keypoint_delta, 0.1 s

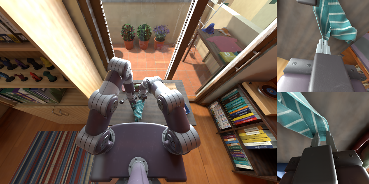R 45 880 458, 3 100 -6, -44 6 90, 22. L -61 785 371, 0 100 0, 41 0 -91, 2. Base. Head 0 57. Camera 895, 0 84 54, 100 0 0

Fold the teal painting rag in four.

R500503500512497475489502521 L500500500502500497498500505 B500500500 E499500
